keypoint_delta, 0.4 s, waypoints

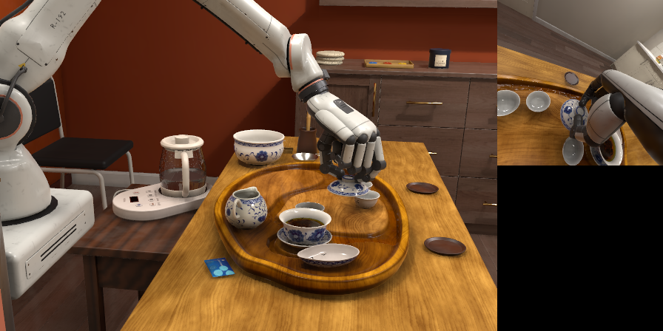R 216 401 1166, 1 100 1, 82 0 -57, 11, tips 24 42 155, 25 85 157, 9 63 93, -14 60 83, -31 58 76. Camera 517, 0 30 95, 100 -1 0

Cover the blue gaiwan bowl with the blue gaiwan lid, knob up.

R446491436510500495493500507t501506498i501494498m500501497r500501497l500501498
